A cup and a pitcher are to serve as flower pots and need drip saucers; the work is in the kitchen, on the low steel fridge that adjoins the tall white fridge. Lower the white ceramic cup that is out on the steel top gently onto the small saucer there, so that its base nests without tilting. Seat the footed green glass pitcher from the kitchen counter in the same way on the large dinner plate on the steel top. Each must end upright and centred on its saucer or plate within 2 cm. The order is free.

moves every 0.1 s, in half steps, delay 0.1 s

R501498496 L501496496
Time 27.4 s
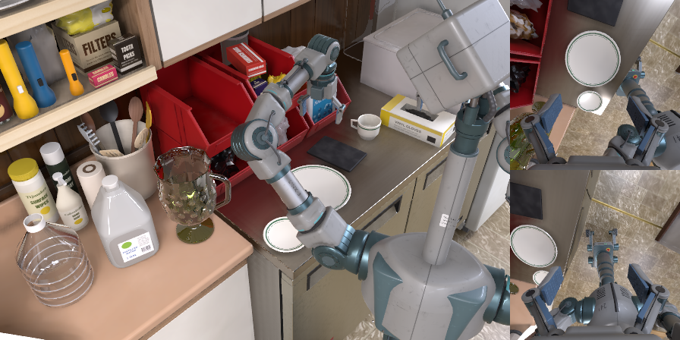C541 R615703528500600501590500457096e641688463 L537714544500600500590500457096e490686484

E491500
E470501
E438503
E405505
E377506
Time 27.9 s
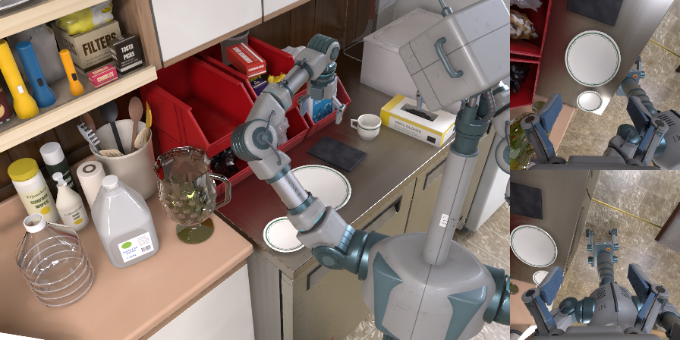C541 R615703528500600500590500457096e641688463 L537714544500600500590500457096e490686484

E359507
E353507
E359507
E377506
E404505
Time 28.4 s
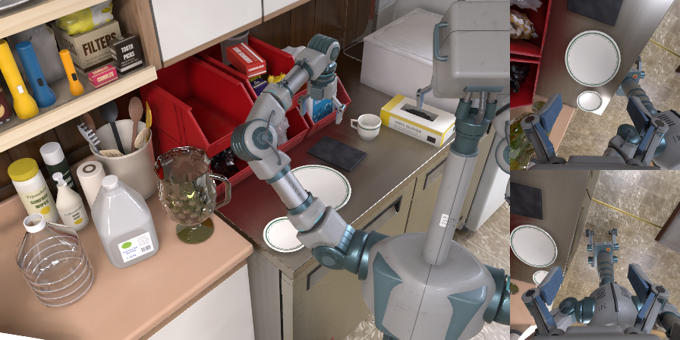C541 R615703529500600500590500457096e641688463 L537714544500600500590500457096e490686484

E440503
hold
hold
hold
hold
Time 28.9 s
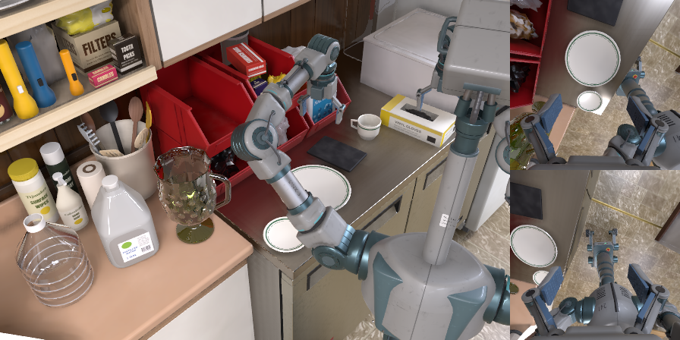C541 R615703528500600500590500457096e641688463 L537714544500600500590500457096e490686484

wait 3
R501494493 L501492497
R500482491e492490502 L500480496e495492509
R500468491502500499500e486474498 L499468494502500499500e494480510
R500458491e479466497 L498458492e495468507
R500452491e467472505 L501450493e500462509
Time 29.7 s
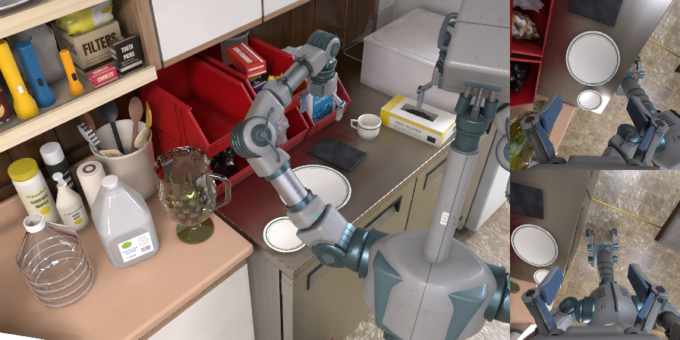C541 R615699528500600501590500457096e640685462 L537711544500600501590500457096e489684485

R502444495e457470503 L503442496e506458508
R504448498e461468501 L502446499e505456506
R503454496e472468502 L501452497e503458505
R502456495e478468504 L501454497e501458506
R502456495e481468502 L501452497e503458505
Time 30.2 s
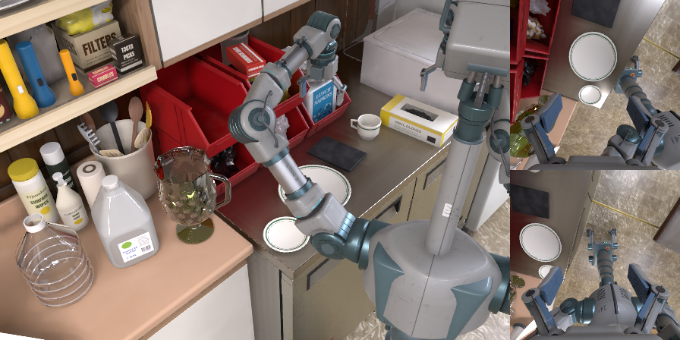C541 R614686528501600502590500457096e632674460 L536697544500600501590500456096e489672485

R502450495500500500500e487466502 L501450497e503456505
R500450491e491464500 L503452496e503458505
R498446487500500500500e493460499 L503454496e503458505
R498446487502500499500e493460499 L503456496e501458506
R498444487e493458499 L501452497e503458505
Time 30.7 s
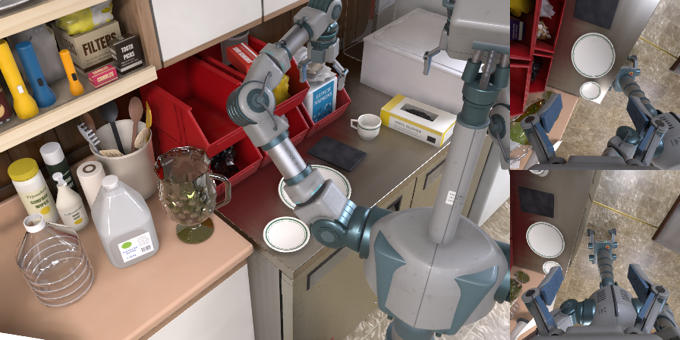C541 R614673527500600503590501457096e629661459 L537685544500600501590500457096e490660485

R498444487501500497500e495458498 L501452497e503458507
R498444487e495458498 L501452497e502458508
R499448489e496460502 L503454496500500500500e502460508
R500458491500500500500e495464504 L503462496e499462507
R501470493e497464499 L501472497e495470507
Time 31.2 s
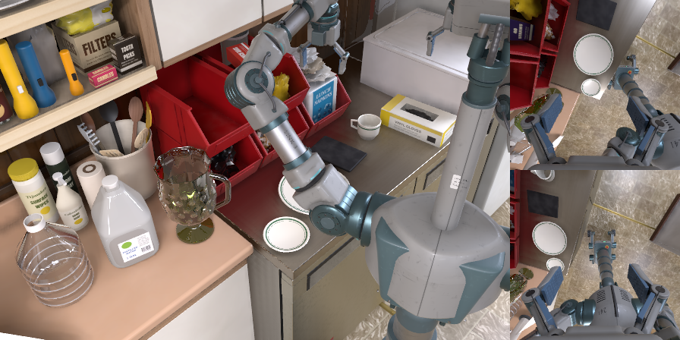C541 R613658525502600505590501457096e628648457 L537673544500600501590500456096e490648486

R501484493e498480501 L501484497e497486508
Re498500505 Le499498507
L501496497
R504498494
hold
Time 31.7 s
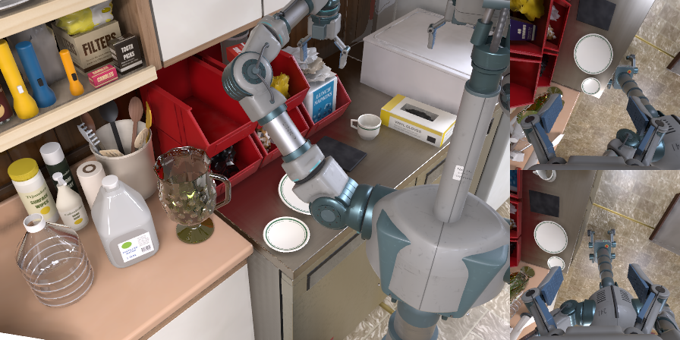C541 R613654525502600504590500457096e628642456 L537670544500600500590500457096e489644487

hold
B500499502
B502497507
B503494515
B505490524
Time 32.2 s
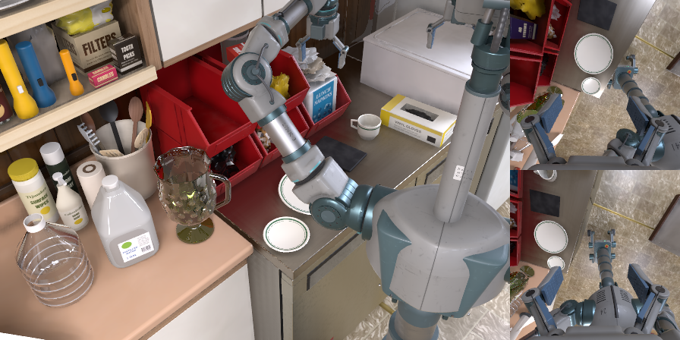C541 R612654525502600505591500458096e628642456 L535670544500600501591500458096e489644486

B507487533
B509484540
B510481547
B511478554
B513476560
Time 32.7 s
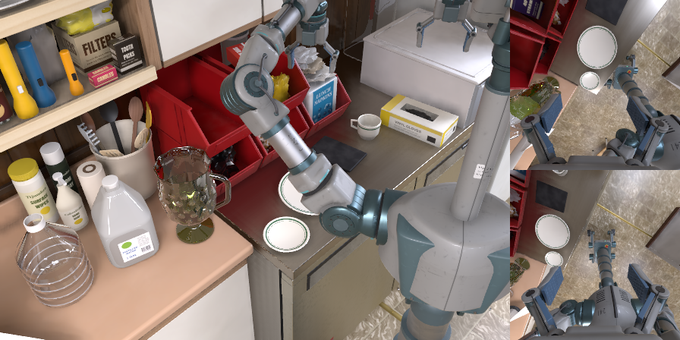C541 R606654529501600505596500472096e632642461 L528670536500600501596500471096e490643473

B515475565
B516473570
B517471575
B518470578
B518469580
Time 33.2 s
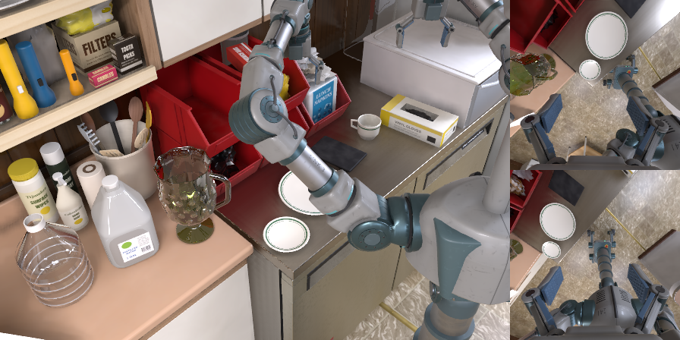C541 R594654532500600505600500498096e636642474 L516670519500600501600500497096e495643449

B518468582
B519467583
B519468582
B519469582
B518469580
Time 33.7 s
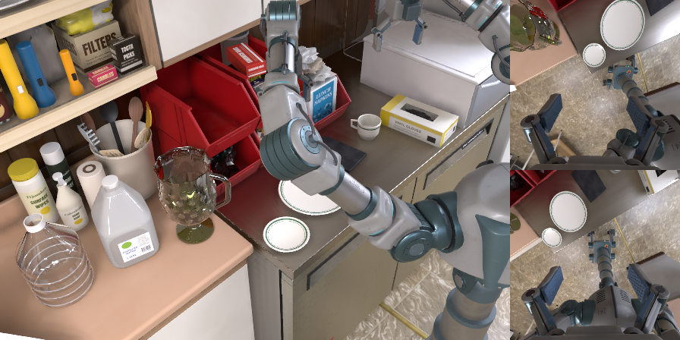C541 R579654533498600504596500528096e636642490 L509669496500600501596500528096e510644424

B518470577
B517471573
B515473569
B514475565
B513477559
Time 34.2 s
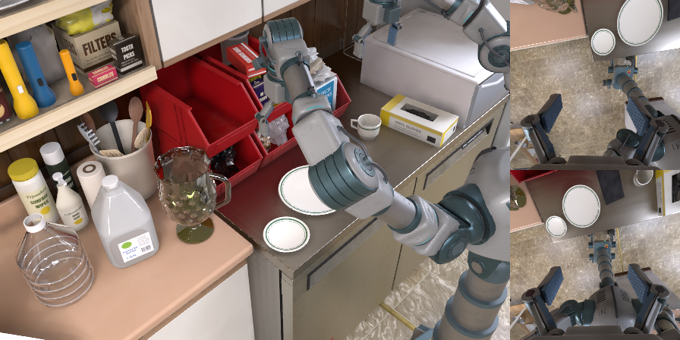C541 R566654529497600504584500554096e632642504 L508669475500600501585500553096e530644405

B512479553
B510482546
B508485539
B506488531
B505491522
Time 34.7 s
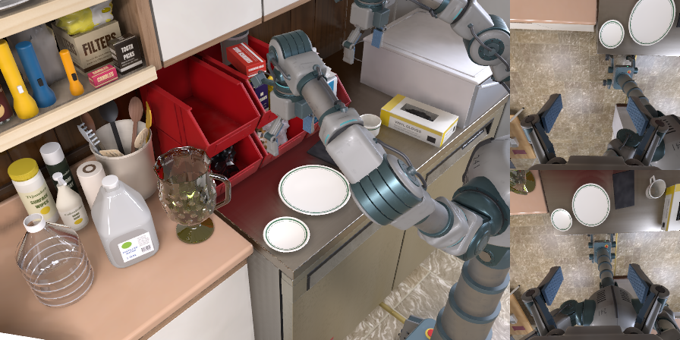C541 R558654525496600503573500568096e627642512 L511669461500600501574500568096e546644395

B503494514
hold
hold
hold
hold
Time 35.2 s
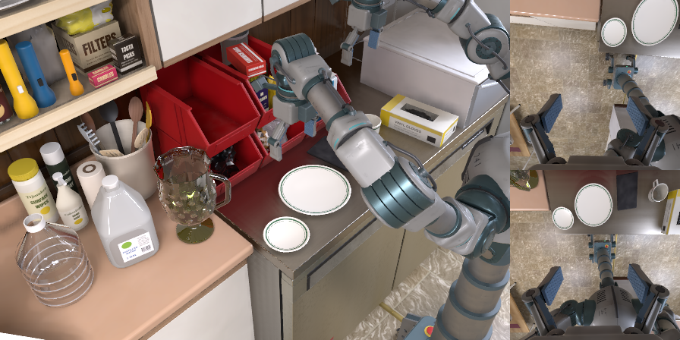C541 R556654524496600503571500571096e626642514 L512669459500600500571500570096e550644394

hold
hold
R511508511
R514522520500502500500e528478517
R522540535e543472539
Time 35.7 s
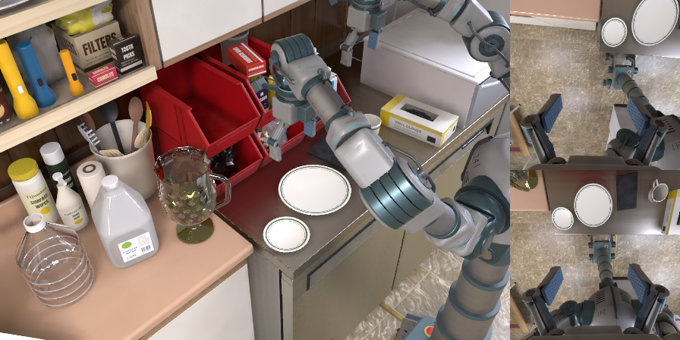C541 R557656525497600503571500570096e628641515 L512670458500600500571500570096e550644394

R527556552499502501500e550474560
R530568563499504501500e550484577
R532574568500504500500e541500587
R530578569499504499500e532514593
R530578569499504499500e526526593
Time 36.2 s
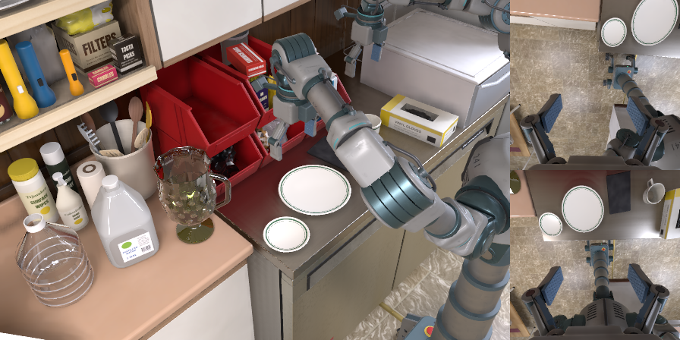C541 R563673540497600503573500568096e642635532 L512669459500600500571500570096e550644394

R529576568500504500500e525528580
R530576566500504500500e522534575
R530576566500504500500e520534568
R530578569500504500500e519534558
R530576569499504499500e516544561
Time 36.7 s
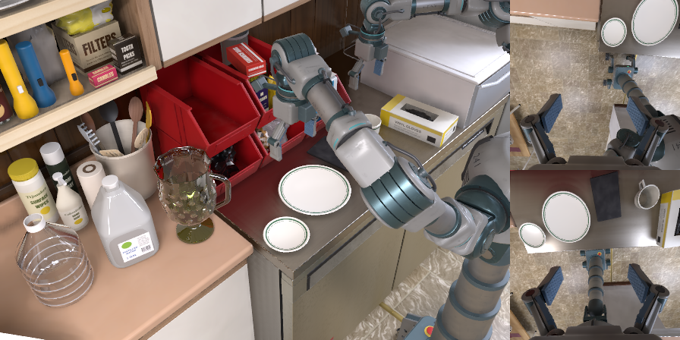C541 R570695559497600502576501565096e651642555 L512669459500600500571500570096e550644394

R530576569499504499500e516546561
R530578569500504500500e516544552
R530578569500504500500e515552554
R530578569500506500500e515556551
R529576568e515558548
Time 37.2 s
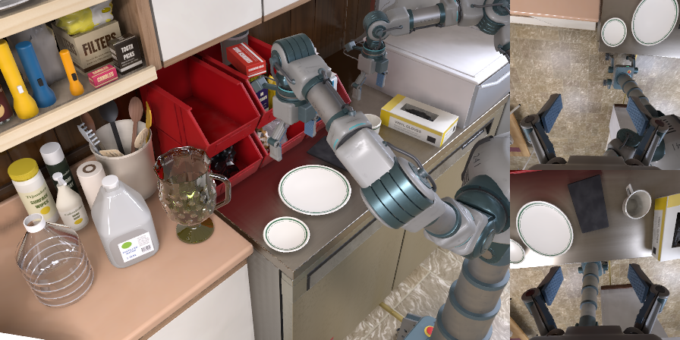C541 R577717578498600501578501562096e657654570 L512669459500600501571500570096e550644394

R529576568500504500500e513562547
R530576569500504500500
R530578569501504499500
R529578568501504499500e507564532
R529576568500504500500
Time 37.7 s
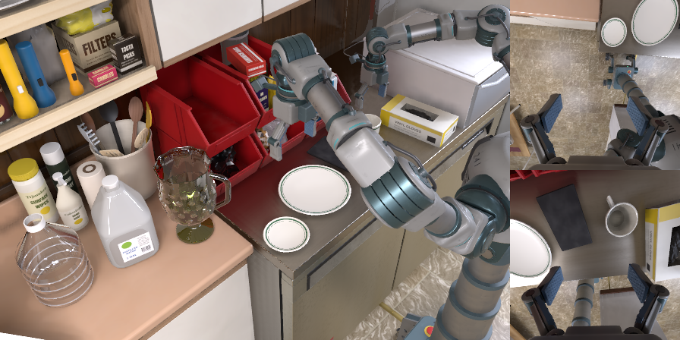C541 R584739597499600501581500559096e662669582 L512669459500600500571500570096e550644393

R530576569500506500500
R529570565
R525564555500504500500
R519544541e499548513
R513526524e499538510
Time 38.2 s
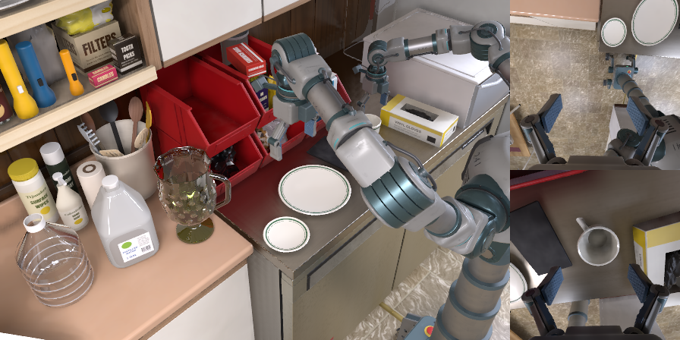C541 R590759614500600499583500556096e664684588 L512669459500600500571500570096e550644393

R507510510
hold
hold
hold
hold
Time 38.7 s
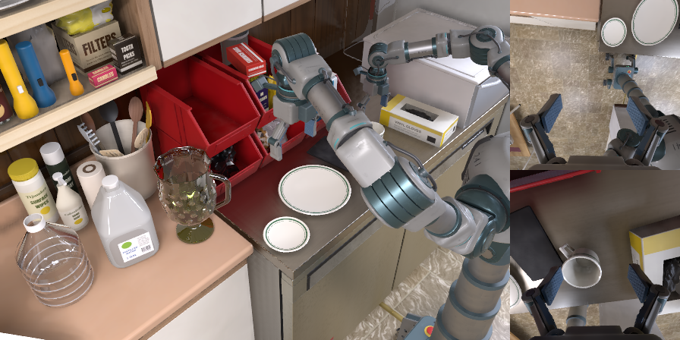C541 R591761616500600500583500556096e665688589 L512669459500600500571500570096e550644393

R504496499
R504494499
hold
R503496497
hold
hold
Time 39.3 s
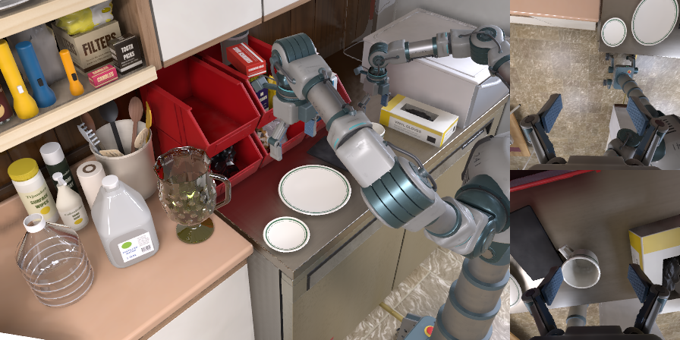C541 R591761616500600500583500556096e665688589 L512669459500600500571500570096e550644393

R501500490
R501502476
R498506453
R497516441
R497536449
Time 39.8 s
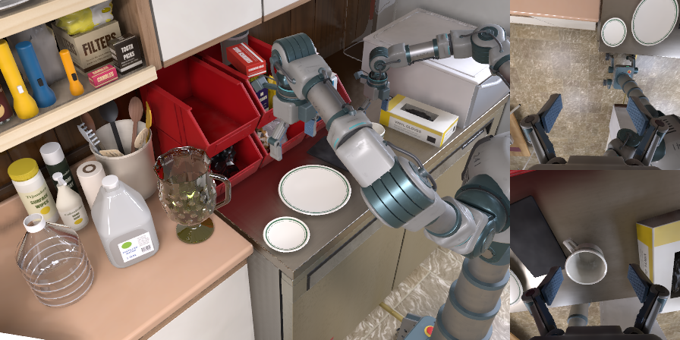C541 R591762609500600500583500556096e666687589 L512669459500600500571500570096e550644393

R498556465
R500566483
R501560496e483526500
R504544499
R504526499
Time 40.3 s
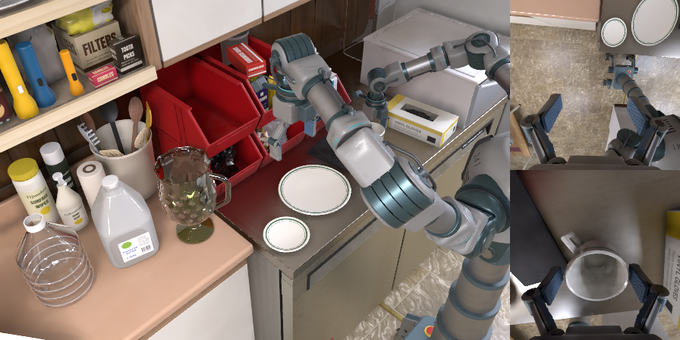C541 R590778603500600500583500556096e663692589 L512669459500600500571500570096e550644393

R504512499
R503502500
R503498500
R503496500500500500472
hold
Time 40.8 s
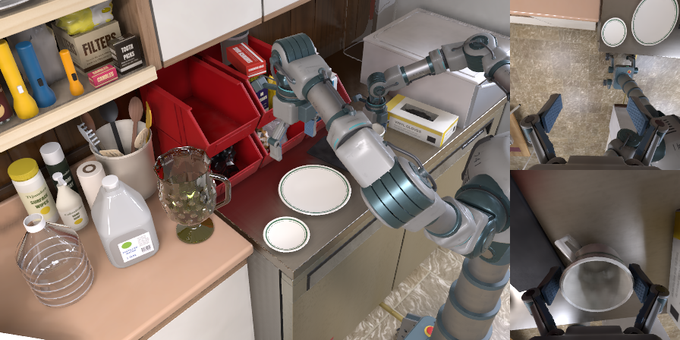C541 R590781603500600500583500556096e663694590 L512669459500600500571500570096e550644393

hold
hold
hold
hold
hold
R501490499
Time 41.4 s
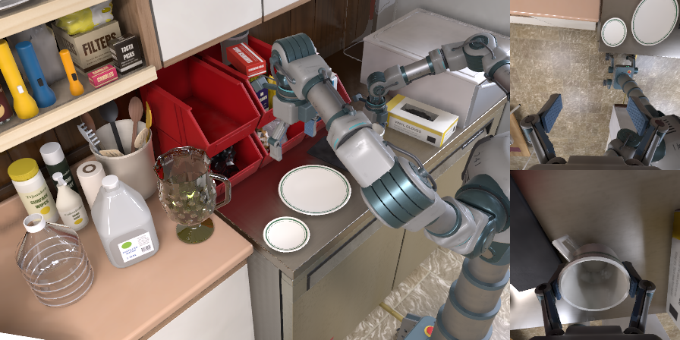C541 R590780603500600500583500556079e662694590 L512669459500600500571500570096e550644393

R501480499
R503458500
R503442500
R503432500
R501436499
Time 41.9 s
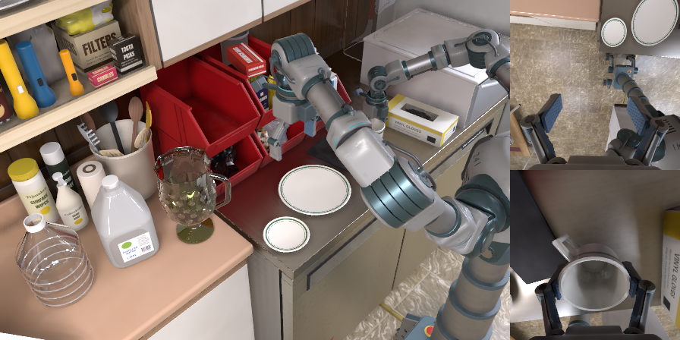C541 R590773603500600500583500556079e664690589 L512669459500600500571500570096e550644393

R501452499
R503470500
hold
R503492500
hold
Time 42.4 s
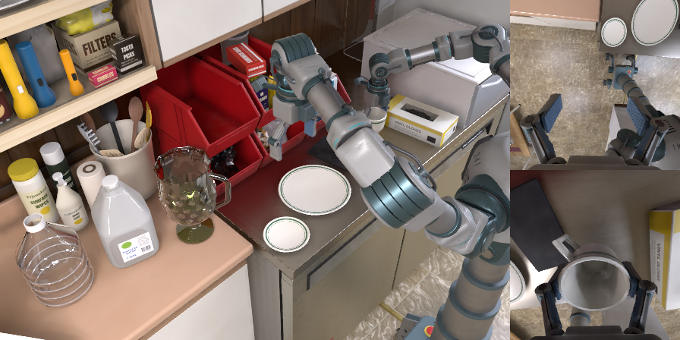C541 R590763603500600500583500556079e666686589 L512669459500600500571500570096e550644393

hold
B500502500
B500508500
B500517500
B501526499
B501535499
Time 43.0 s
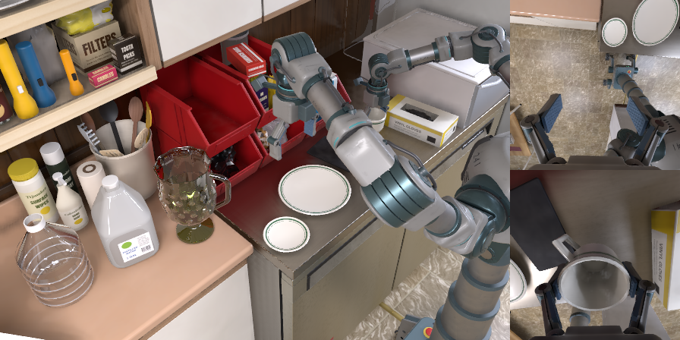C541 R589763602499600499583501556079e664686587 L511669458499600500571501570096e548644391

B501543499
B501550499
B502555498
B502559498
B502563498
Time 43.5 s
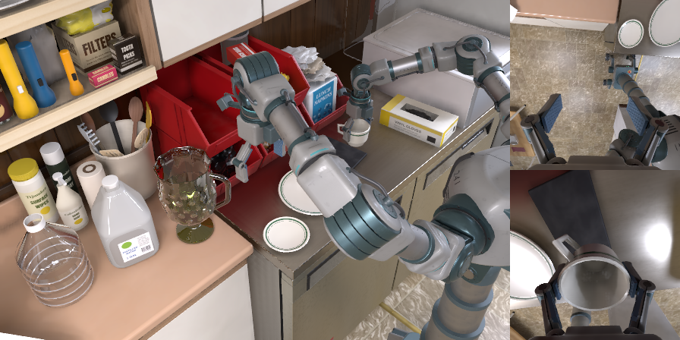C541 R570763585500600500583500555079e645686570 L492669441499600500572500570096e529645374

B502566498
B502569498
B502570499
B502570499
B502569498
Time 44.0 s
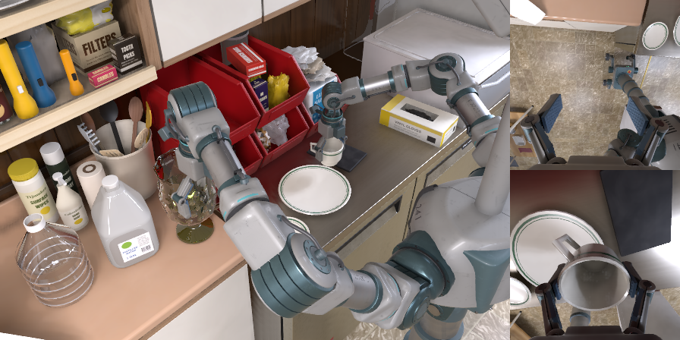C541 R545763561500600500584500555079e620686546 L465669418499600500572500569096e502644351

B502566498
B502562498
B502557499
B501551499
B501544499
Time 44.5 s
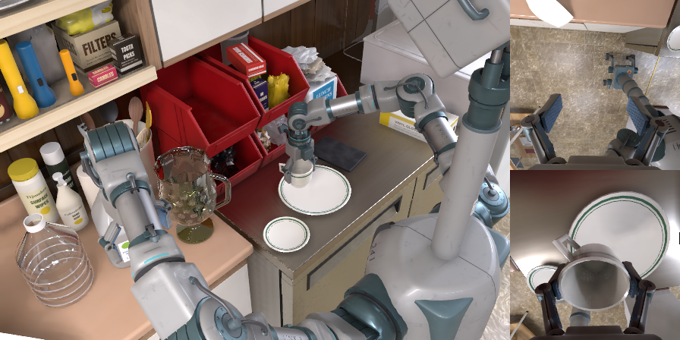C541 R519763537500600500584500554079e595686522 L438670394500600501573500569096e476644329

B501537499
B501529499
B501521499
B500512500
hold
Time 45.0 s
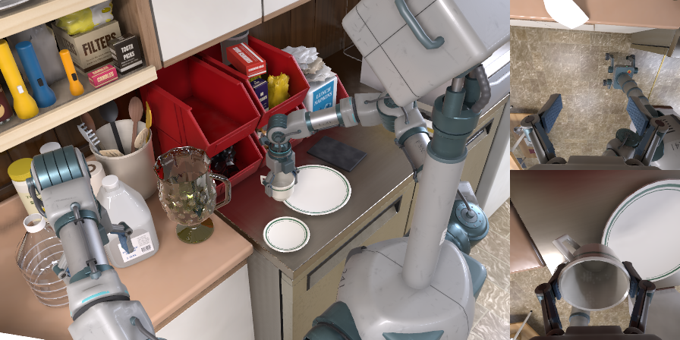C541 R505763525500600500584500554079e583686510 L424670382500600501573500569096e462643317

hold
hold
hold
hold
hold
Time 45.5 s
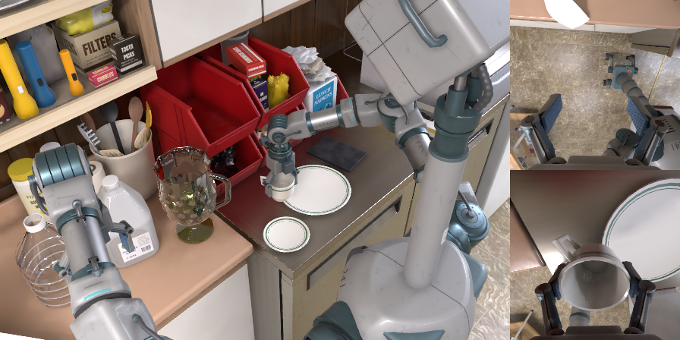C541 R506763526500600500584500554079e582686509 L425669383499600500573500569096e462643317

hold
hold
hold
hold
R505498489
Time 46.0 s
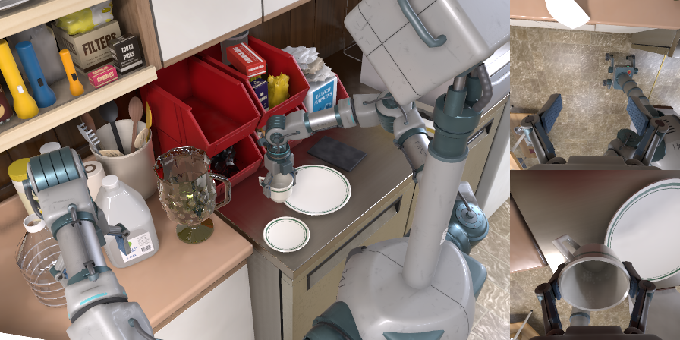C541 R505763525500600500584500554079e581686509 L424669382500600501573500569096e461644316

R506500473
R511502450500498500500
R515506429
R516512413500498500500
R516520410
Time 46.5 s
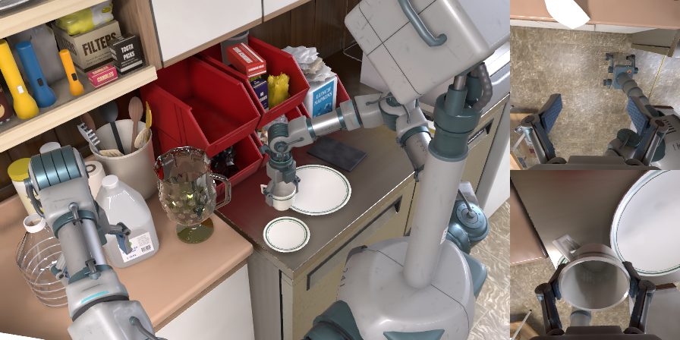C541 R507764515500600500584500555079e583685509 L424669382500600500573500569096e461644316

R512534432e487504499
R510546454e483514501
R506546476e484520502 L503498500
R507540487e487520502
R504526496
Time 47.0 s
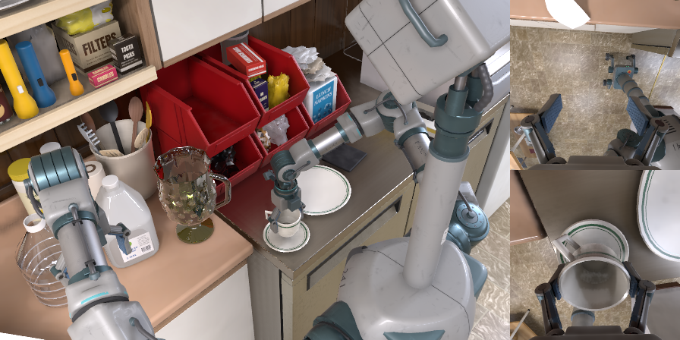C541 R509775499500600500583499555079e581686509 L424669382500600500573500569096e461644316

R503514497
hold
hold
hold
R503504500500498500516
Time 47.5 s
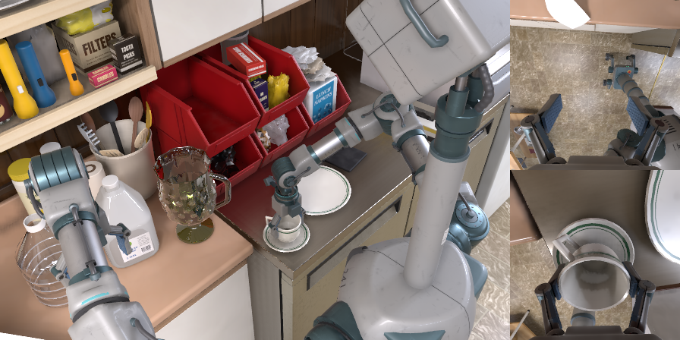C541 R509779498500600500584500555079e580688509 L424669382500600500573500569096e461644316

hold
R503504500500500500500
R503498500
R503494500
R503484500 L504496498
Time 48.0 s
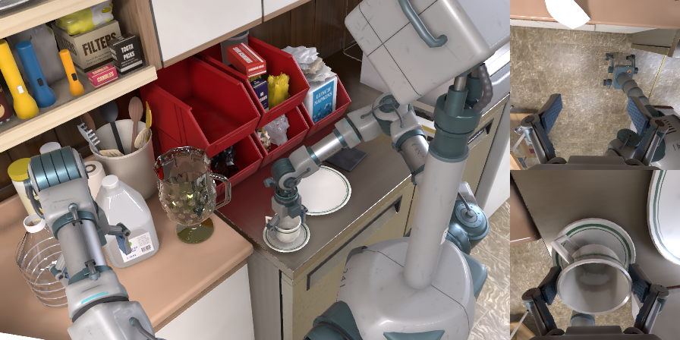C541 R509780498500600500583500555096e580689509 L424670382500600500573500569096e461644316

R503468500
R503444500
R503420500
R500402500500502500500e517456491
R496396499499506501494e511454488
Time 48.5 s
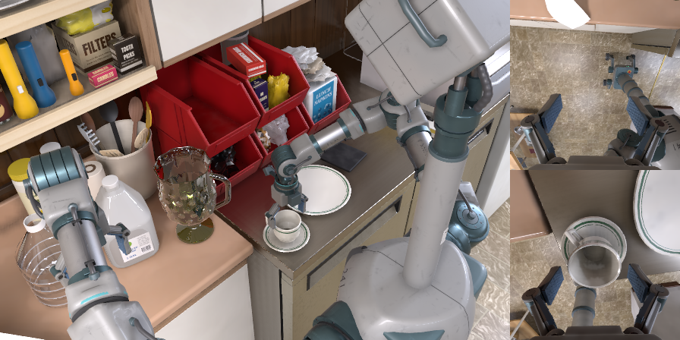C541 R509766498500600500583500555096e583684509 L424669382500600500573500569096e461644316

R486404498496518502500e504460487
R476416497494528503489e493470488
R469436495493532504500e483480489
R466450495492534506495e478486491
R466458495492536506500e478488491
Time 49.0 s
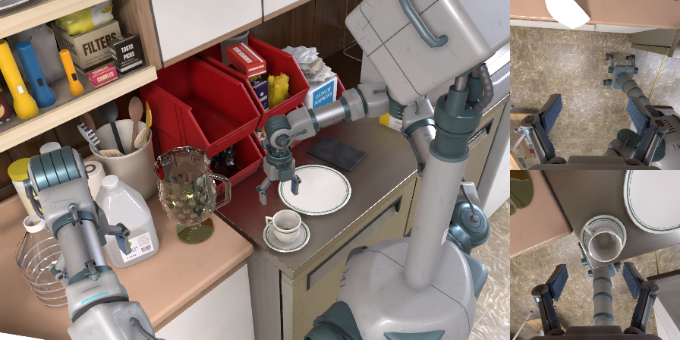C541 R503744497496600496593505536082e584674505 L424669382500600500573500569096e461644316

R466458495493536504495
R466458495493536504500
R467458494493536507494
R469458495493534507500
R469458495492534506495
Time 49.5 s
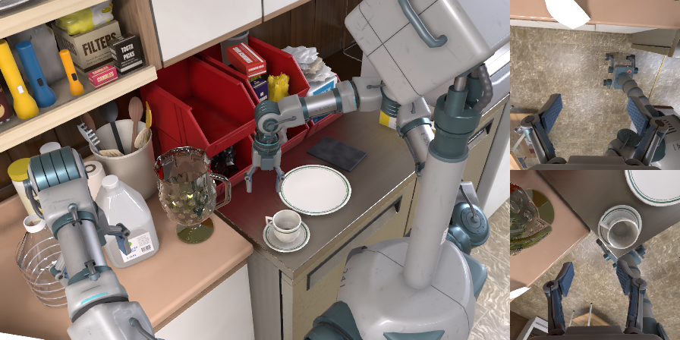C541 R493733496489599491599511502067e579670503 L424669382500600500573500569096e461644316

R467458494492536506500
R466458495495536506495
R467458497495534506500e478480482
R469458495492534506495
R466460495493536507500
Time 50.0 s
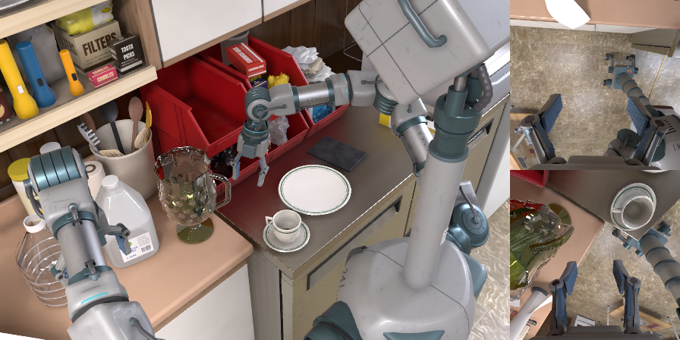C541 R483722495481598489594515469054e574665499 L424670382500600500573500569096e461644316

R460462496495536506497
R456468494493536504500
R449472493492534506500
R443478493493534507500
R439484492495536506497
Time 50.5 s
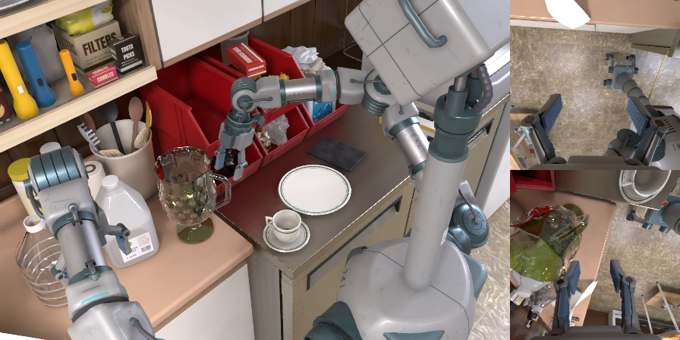C541 R470714493473596490578516439048e566662494 L424669382500600500573500569096e461644316

R432490491495536506500
R428494490493536507500
R428496490495532506500
R435498491495528506500e436516460
R453500494497520506500
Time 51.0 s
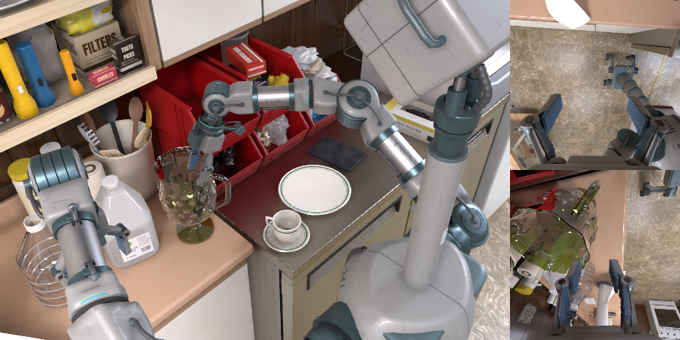C541 R450712491466594494554514417045e550664486 L424669382500600500573500569096e461644316

R473498497499512504500
R493498499500506503500
R503498500
hold
hold
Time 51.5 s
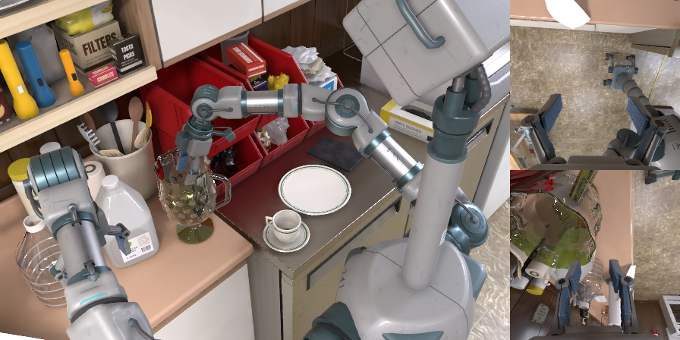C541 R444713490464593496546514412045e544665481 L424669382500600500573500569096e461644316

hold
hold
R506504503500502500500
R506514508500504500500
R506532514500504500500
R506548514500504500500
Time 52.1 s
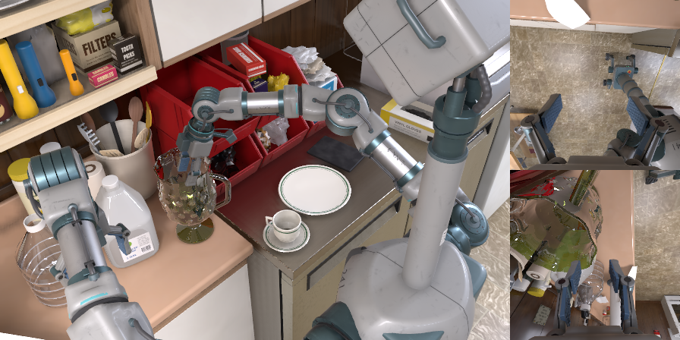C541 R444715491464593496545514412045e544666482 L424669382500600500573500569096e461644316

R505554513
R502552510
R503538506
R504524501
hold
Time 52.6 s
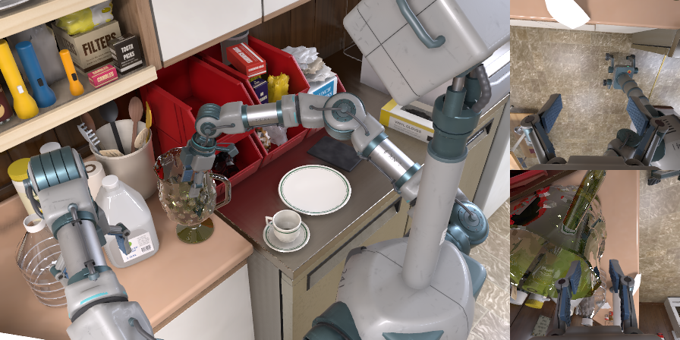C541 R444728494464593497543514411045e544672485 L424669382500600500573500569096e461644316

R504500498
hold
R503496500500502500460
R503496500500502500460
R504496498500500500460
